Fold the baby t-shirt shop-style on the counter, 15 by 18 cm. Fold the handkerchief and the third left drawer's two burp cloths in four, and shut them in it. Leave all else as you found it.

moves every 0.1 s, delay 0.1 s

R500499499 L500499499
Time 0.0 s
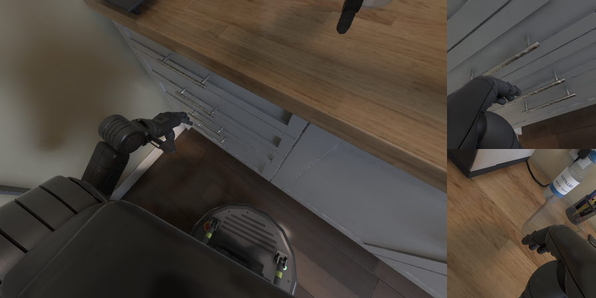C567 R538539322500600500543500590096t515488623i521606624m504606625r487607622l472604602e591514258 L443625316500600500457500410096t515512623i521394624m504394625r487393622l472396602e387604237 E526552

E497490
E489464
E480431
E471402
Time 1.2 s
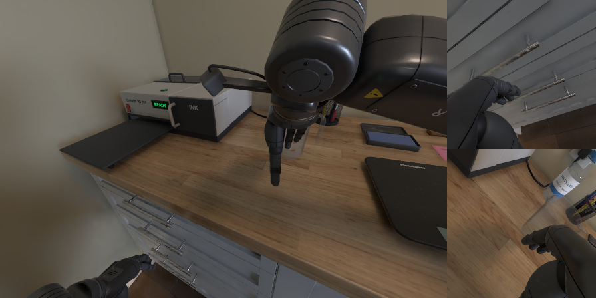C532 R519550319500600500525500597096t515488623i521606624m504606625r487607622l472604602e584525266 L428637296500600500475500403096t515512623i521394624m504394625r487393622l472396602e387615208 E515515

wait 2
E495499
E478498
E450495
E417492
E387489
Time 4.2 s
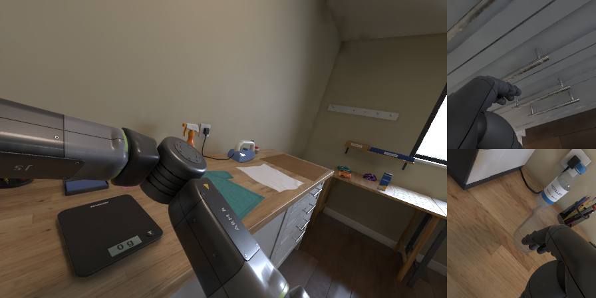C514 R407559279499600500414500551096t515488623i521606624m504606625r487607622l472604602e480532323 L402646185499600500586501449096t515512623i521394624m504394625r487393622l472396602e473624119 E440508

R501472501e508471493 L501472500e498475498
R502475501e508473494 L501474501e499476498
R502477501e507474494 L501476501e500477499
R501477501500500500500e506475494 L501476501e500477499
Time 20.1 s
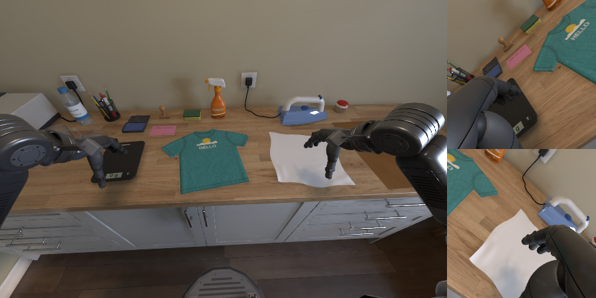C547 R570594329500600500490500600096t515488623i521606624m504606625r487607622l472604602e621589261 L421594327499600500493500400096t515512623i521394624m504394625r487393622l472396602e374593259 E499547

hold
hold
hold
hold
B502501500
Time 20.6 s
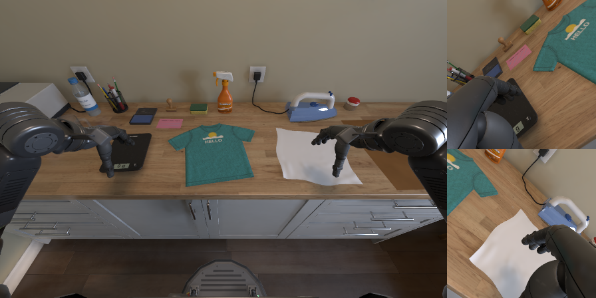C548 R572594328500600500492500600096t515488623i521606624m504606625r487607622l472604602e622589259 L422594328499600500491500400096t515512623i521394624m504394625r487393622l472396602e374593261 E500548

B511503499
B524506499
B532509498
B530508498
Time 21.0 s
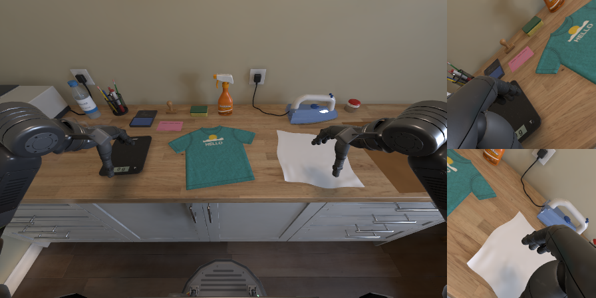C548 R572594329500600501492499600096t515488623i521606624m504606625r487607622l472604602e621589262 L422593330499600501491501400096t515512623i521394624m504394625r487393622l472396602e374593263 E500548

B517505499
hold
hold
hold
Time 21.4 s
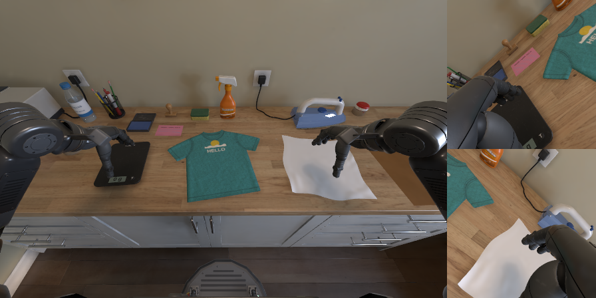C548 R572594327500600500491500600096t515488623i521606624m504606625r487607622l472604602e623589257 L422594327499600500491500400096t515512623i521394624m504394625r487393622l472396602e374592259 E500548

hold
hold
hold
hold
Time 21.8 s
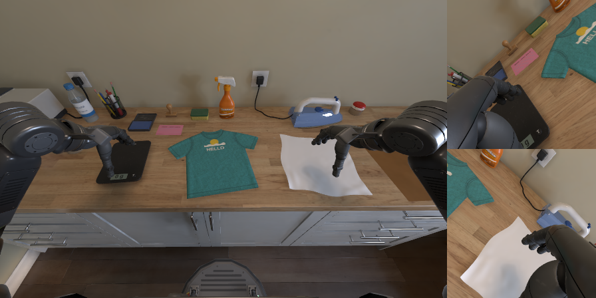C548 R572594328500600500492500600096t515488623i521606624m504606625r487607622l472604602e622589259 L422594329499600500492500400096t515512623i521394624m504394625r487393622l472396602e374593261 E500548

hold
hold
hold
R495500500t500501500i500499500m500499500r500499500l500499500 L505500499t500499500i500501500m500501500r500501500l500501500e499498502
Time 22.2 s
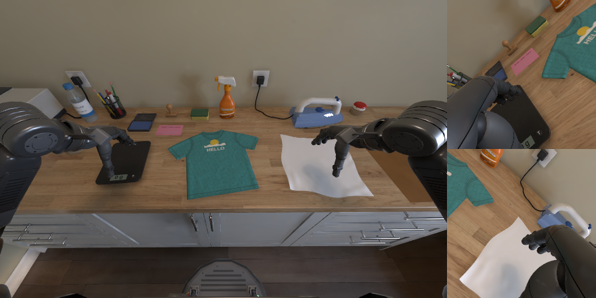C548 R572594328500600500492500600096t515488623i521606624m504606625r487607622l472604602e622589260 L422594329499600501491500400096t515512623i521394624m504394625r487393622l472396602e374593261 E500548

R490502502t500506501i500494501m500493500r500493500l500495503 L510502500500499500500t500494501i500506501m500507500r500507500l500505503e499496504
R483504503500499500500t500511501i500489501m500488500r500488500l500492504 L516504499500498500500t500488501i500511501m500512500r500512500l500508504e500494507
R479506503t500515501i500486501m500488500r500488500 L520506499500497500500t500485501i500514501m500512500r500512500e503498510
R475508502500499500500t500513500i500488500m500488500r500488500l501493503 L524508498500497500500t500487500i500512500m500512500r500512500l501507503e506500514
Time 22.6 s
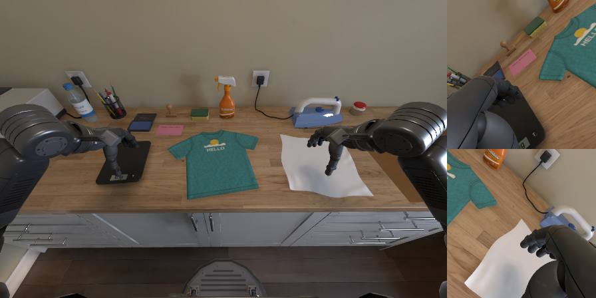C548 R566596329500600500491500600081t515499624i521594626m504595625r488595622l472597606e619591264 L428596328499600500494500400080t515500624i521406626m504405625r488404622l472403606e374591264 E500548

R473509502500499500500t500512500i500489500m500488500r500488500l501493503 L526510497500497499500t500488500i500511500m500512500r500512500l501507503e507500515
R472511503t500513500i500489500m500488500r500488500l500489503 L527511497500497499500t500487500i500511500m500512500r500512500l500511503e507499516
R472512503500499500500t500513500i500488500m500488500r500488500l500486502 L527512497500497500500t500487500i500512500m500512500r500512500l500514502e509500517
R473513503t500511500i500488500m500488500r500488500l500488500 L527513497500496500500t500489500i500512500m500512500r500512500l500512500e513506518
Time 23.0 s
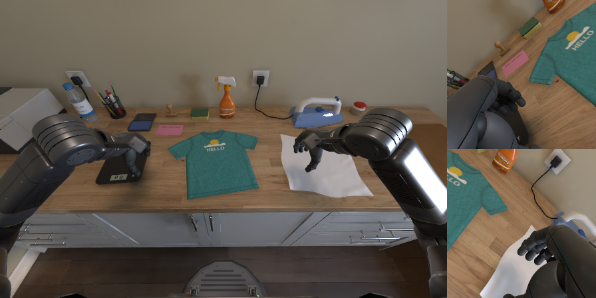C548 R555600330500600500490500599050t515515624i521579626m504580625r488580622l472584610e612596271 L438600327499600500498500400050t515485624i521421626m504420625r488419622l472416610e377591270 E500548

R473514503500498500500t500501500i500499500m500496500r500494500l500492499 L526515497500496500500t500501500i500501500m500501500r500506500l500508499
R474516502t501511498i500493499m500497499r500494500l500493500 L525516497500496499500t501488498i500507499m500503499r500506500l500507500
R475517502t500499500i500497500m500498500r500498500l500499500 L524516497500497499500t500501500i500503500m500503500r500502500l500501500
R476518502500499500500t500503500i500496500m500496500r500498500l500497500 L524518497500496500500t500497500i500504500m500505500r500503500l500503500
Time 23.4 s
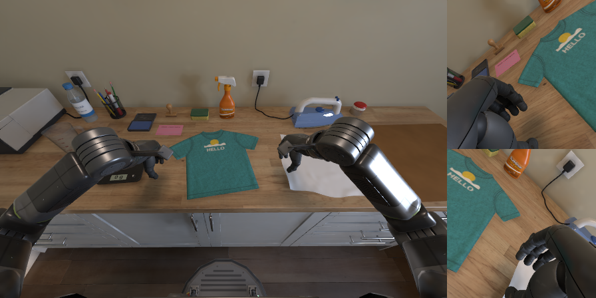C548 R544606331500600500488500599034t516524624i521571625m504574625r488572622l472574609e605601275 L448607326500600500504500400034t516476624i521429625m504426625r488428622l472426609e385597276 E500548

R477519502t500512498i500494499m500496500r500499500 L523519498500496500500m500501500r500501500
R478520502501499501500t503531490i500484495m500492497 L522520498500496500500t501480496i500510498m500504499
R479521502501498501500t500501500i500499500m500499500 L520521498500497500500t500499500i500501500m500502500
R480523501t499488503i500506502 L519522497500497500500t500492498i500504499m500504499
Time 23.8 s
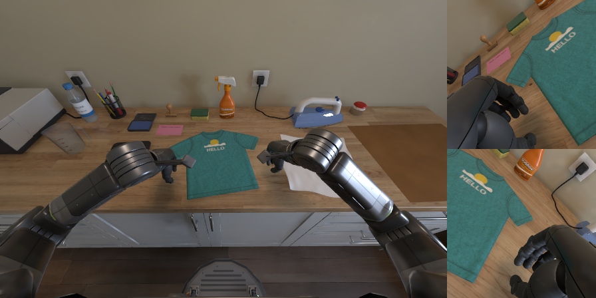C548 R535615333500600500486500599007t517542619i521561623m504567624r488571622l472573609e599606276 L457615325500600500509500400020t516468623i521435625m504430625r488429622l472427609e393603278 E500548

R482524501500499500500 L518523498500497500500t499509502i500495501m500500501
R483525501500499500500 L516525498500497500500
R485525501 L514525498500497500500
R487524501500499500500 L512524498500497500500
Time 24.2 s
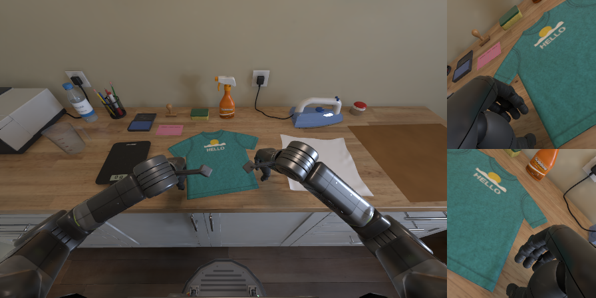C548 R529625333500600500485500599031t515524624i521570626m504570625r488571622l472573609e595611274 L464625324500600500513500401031t515476625i521430625m504430626r488429622l472427609e399609277 E500548

R490522501 L511521499
R492517501 L508517499500498500500
R494512500 L505512499
R497506499500499500500 L502506499
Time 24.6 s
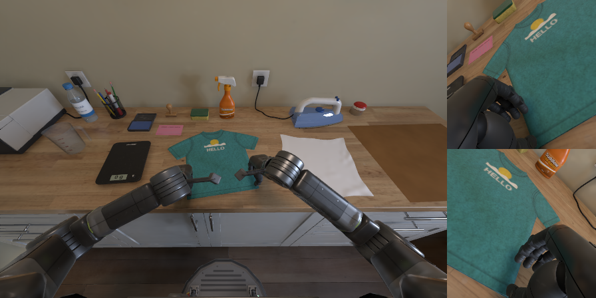C548 R525633334500600500484500599031t515524624i521570626m504570625r488571622l472573609e592613272 L467632324500600500516500401031t515476625i521430625m504430626r488429622l472427609e401612275 E500548

hold
hold
L500499500
hold
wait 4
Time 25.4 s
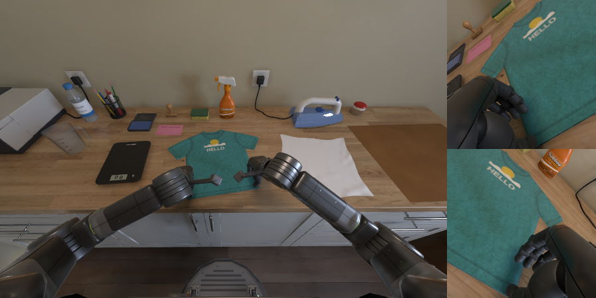C548 R525633334500600500483500599031t515524624i521570626m504570625r488571622l472573609e593613272 L467633324500600500516500401031t515476625i521430625m504430626r488429622l472427609e402612275 E500548

R500502501 L500501500
R500508502 L500507502
R500511503 L499511503
R500510501 L499510502
R500506500 L500507500
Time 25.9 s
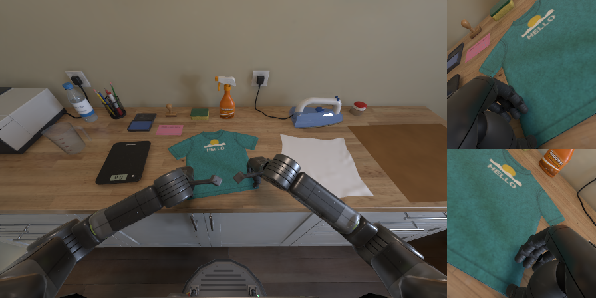C548 R525636335500600500483500599031t515524624i521570626m504570625r488571622l472573609e593614271 L467636325500600500516500401031t515476625i521430625m504430626r488429622l472427609e401613274 E500548

R500504499 L500504499
R500503500 L500503499
R500503500 L500503500
R500503499 L500503500
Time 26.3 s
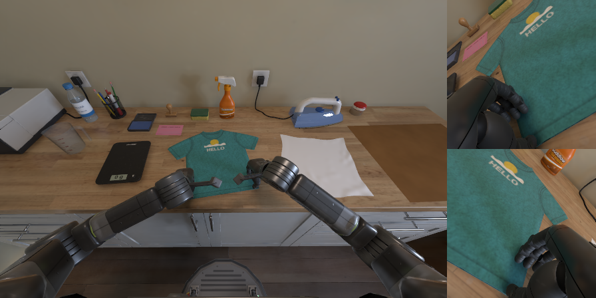C548 R525638335500600500483500599031t515524624i521570626m504570625r488571622l472573609e593614271 L467638326500600500516500401031t515476625i521430625m504430626r488429622l472427609e401613273 E500548

Ri500501500 L500504499
R500503500 Lm500499500
L500503500t501501500
Rt501499500
hold
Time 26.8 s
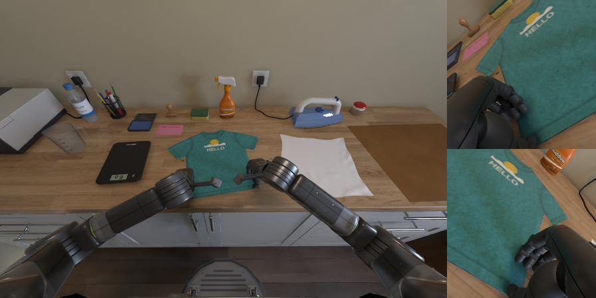C548 R525638335500600500483500599031t515524624i521570625m504570625r488571622l472573609e593615271 L467638326500600500516500401032t514476624i521430625m504430625r488429622l472427609e401613273 E500548

Rt501499500 Lt501501500i500499500
Lm500499500
Rt501499501i500501500
hold
Lt502500500
Rt501498500
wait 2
Rt501500500i500499500m500499500r500498500l500498500 Lt501500500i500500501m500501500r500502500l500502500
Rt501504500i500496500m500496500r500495500l500495500 Lt500496500i500504500m500505500r500505500l500505500
Rt500504500r500495500l500495500 Li500505500r500505500l500505500
Ri500495500m500496500r500495500l500495500 Li500506500m500505500r500505500l500505500
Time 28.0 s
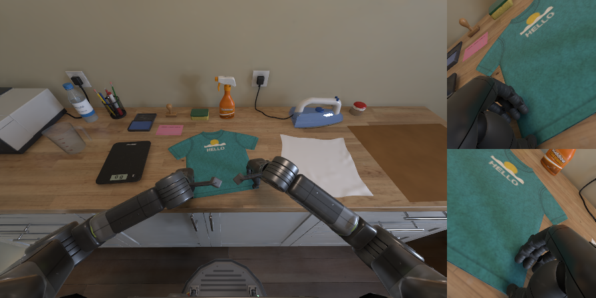C548 R525638335500600500483500599027t515525624i521567625m504567625r488567622l472569609e593615271 L467638326500600500516500401027t515474624i521433625m504433625r488433622l472431609e401613273 E500548

Rt500504500i500495500m500496500r500495500l500495500 Lt500496500i500505500m500505500r500505500l500505500
Rt500504500i500495500m500496500r500495500l500495500 Li500505500m500505500r500505500l500505500
Ri500495500m500496500r500495500l500495500 Lt500496500i500505500m500505500r500505500l500505500
Rt500504500i500495500m500496500r500495500l500495500 Lt500496500i500505500m500505500r500505500l500505500
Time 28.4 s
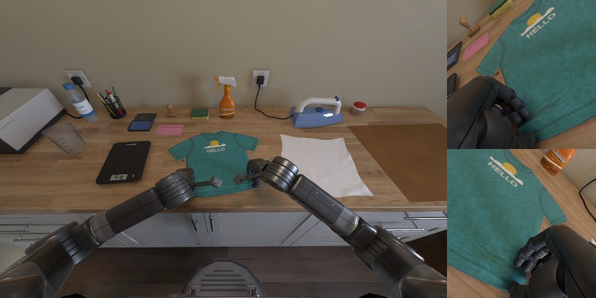C548 R525638335500600500483500599018t515529624i521562625m504562625r488561622l472563609e593615271 L467638326500600500516500401017t515471624i521439625m504439625r488439622l472437609e401613273 E500548

Rt500504500i500495500m500496500r500495500l500495500 Lt500496500i500505500m500505500r500505500l500505500
Rt500504500i500495500m500496500r500495500l500495500 Lt500496500i500505500m500505500r500505500l501505500
Rt500505500i500495500m500496500r500494500l501495500 Lt500496500i500505500m500505500r500505500l501505500
Rt500505500i500494500m500496500r500494500l501495500 Lt500496500i500505500m500505500r500505500l500505500
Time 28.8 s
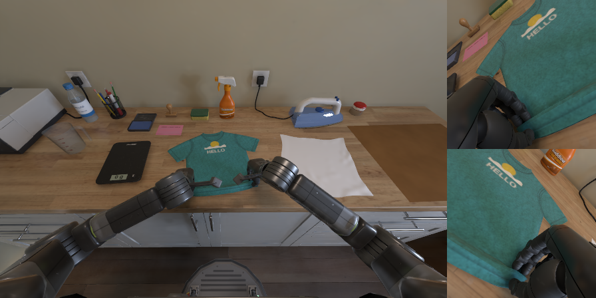C548 R525638335500600500483500599009t515533624i521556626m504557625r488554622l472556609e592615271 L467638326500600500516500401007t515467624i521445626m504445625r488445622l473444609e401613273 E500548

Rt500505500i500494500m500496500r500494500l500495500 Lt500495500i500505500m500505500r500506500l500505500
Rt500505500i500494499m500495500r500495500l500495500 L500503499500500500500t500495500i500505499m500505500r500506500l500505500
Rt500506500i500494498m500495500l500496500 Lt500494500i500506499m500506500l500504500
Rm500495500 Lt500496499i500504499m500503499
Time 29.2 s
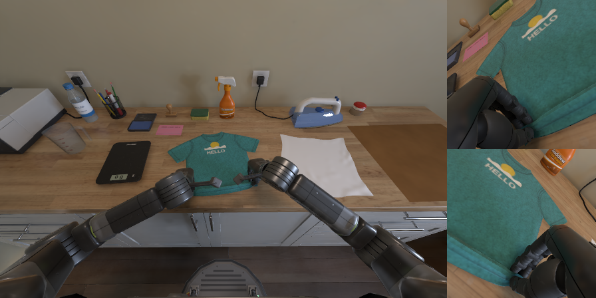C548 R525638335500600500483500599002t514535625i521552626m504553625r487548622l472551609e592615271 L467638326500600501516501401001t515465625i521449626m504449626r487452622l472449609e401613273 E500548

R501502500t501502499i500498499m500494499 L500503499t502481493i499511496m500505497
R501503500t501510497i499495498m500497498 Lt505462481i497521490m501511493
Rt504530487i498484493m501493495 Lt508449466i496530483m502515491
Rt507546474i497475488m501489493 L500502500
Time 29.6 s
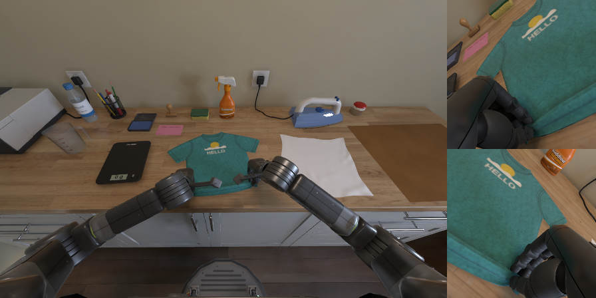C548 R525638335500600500483500599000t514536625i521552626m504551625r488547622l472549609e593615271 L467638326500600501516501401000t515463625i522449626m503452625r488453622l472451609e401613273 E500548

Rt509552466i497471484m501485492
Lt508450467
Ri497471483 L500503500
Rt509551466i496469483m501484491 Lt508449466i495531482m503514492
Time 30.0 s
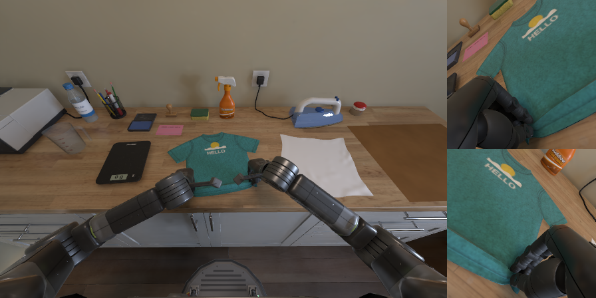C548 R525638335500600500483500599000t515538625i521552626m505552626r488547622l472549609e593615271 L467638326500600501516501401000t515462624i522449626m503453624r488453622l472451609e401613273 E500548

hold
Rm501483491
R500503500t508552466
Rt508552465
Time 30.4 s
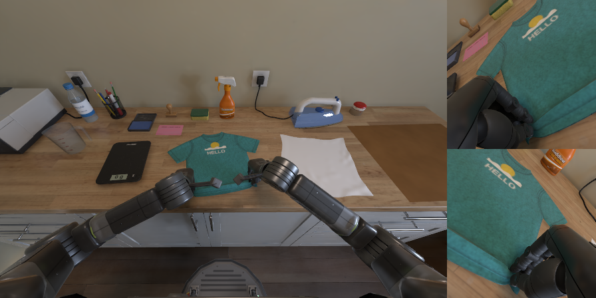C548 R525638335500600500483500599000t515538625i522551626m503551626r488547622l472549609e593615271 L467638326500600501516501401000t515462624i522449626m503454625r488453622l472451609e401613273 E500548

hold
Ri496469482 L500502500
Rt509552465
L500503500
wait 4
R501497500500501500500 L500496501499500500500
R501491500 L500489502499501500500
R500482501500502500500 L500480503499502500500
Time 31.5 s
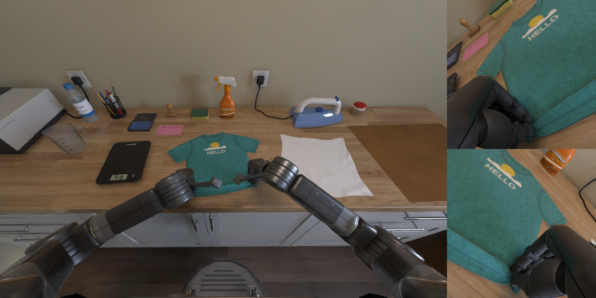C548 R525638335500600500484500599000t515539625i521552626m503551626r488547622l472549609e593615271 L467638326500600500516500401000t516462624i522449626m503454625r488453622l472451609e401613273 E500548

R500476501500502500500 L499475504499504500500
R500473501500503500500 L499472506500505500500
R500473501500503500500 L499473507500505500500
R499473502500503500500 L499474509500505500500
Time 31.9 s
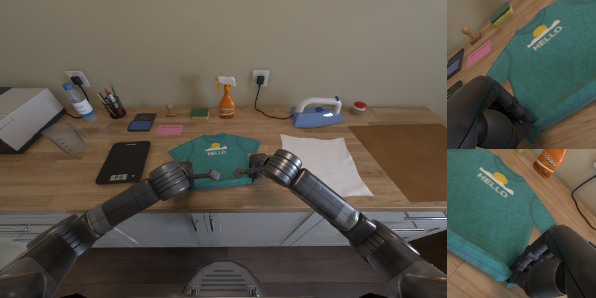C548 R525628335500600500487500599000t515540625i522553626m503549625r488547622l472549609e590613276 L467627328500600500511500401000t516461624i522448626m503454625r488453622l472451609e402610279 E500548

R499474502500503500500 L500475511500505500500
R499477502500503500500 L500479511500504500500
R500483502 L500484508500503500500
R500490501 L500490504
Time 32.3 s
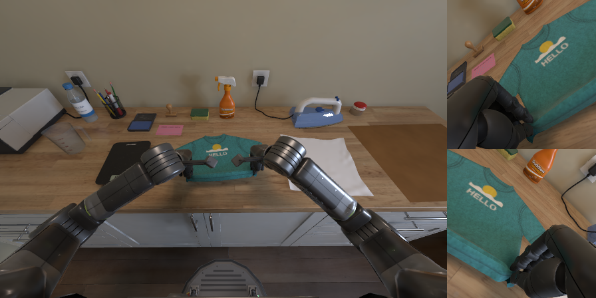C548 R525619336500600500491500600000t515540625i522553626m503548625r488547622l472549609e587611281 L467619332500600499505499400000t516461624i522448626m503454625r488453622l472451609e402606283 E500548

R500495499500501500500
hold
hold
hold
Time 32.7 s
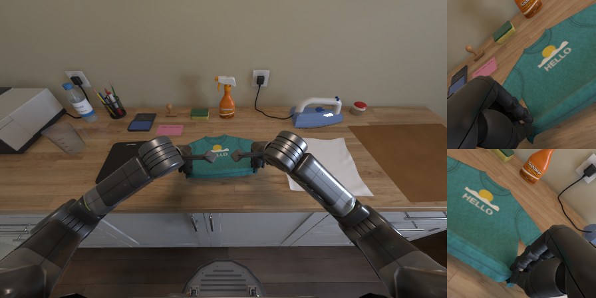C548 R525617336500600500492500600000t515540625i522553626m503548625r488547622l472549609e587610282 L467617333500600499504499400000t516461624i522448626m503454625r488453622l472451609e403606284 E500548

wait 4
R500494499500500501500 L499494500500501499500
R500487499499500503500 L499488502500501497500e496493504
R500479500499501505500 L499479504499502495500
R501473500499501506500e500491510 L498474506499503494500
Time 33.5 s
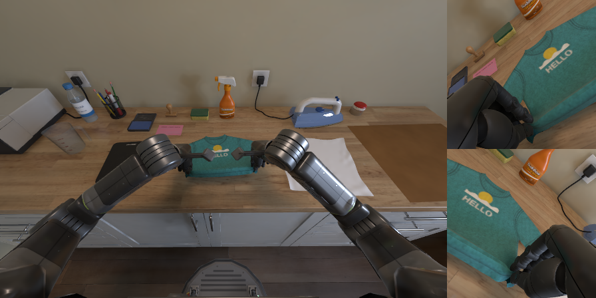C548 R525614336497600499492501600000t515540625i522553626m503548625r488547622l472549609e586609283 L467614333503600499503499400000t516461624i522448626m503454625r488453622l472451609e401604286 E500548

R501468500498501508500e506483515 L497469506499504492500e495487508
R501464500498501509500e513474518 L498465506499504491500e488478510
R501463500498502509500e516470518 L498463504499504491500e482470512
R502463499498501509500e518468516 L498463502498503491500e483470510
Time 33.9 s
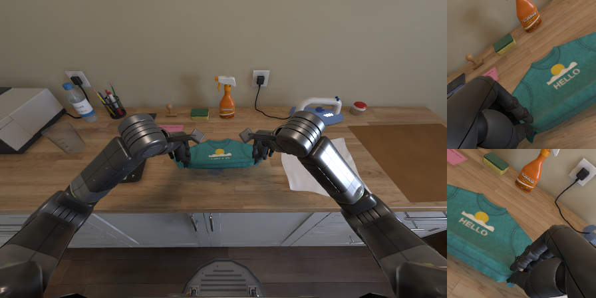C548 R524601336486599497494502600000t515540625i522553626m503548625r488547622l472549609e590601290 L467602336514599497497497400000t516461624i522448626m503454625r488453622l472451609e397596289 E500548

R502463498497500510500e519467513 L498463500498503490500e483471507
R502463497497498510500e520466509 L499462498497503489500e487475505
R502463497497497510500e521466506 L499462496497503489500
R502463496497497510500e519468504 L499464495497503490500e492482504
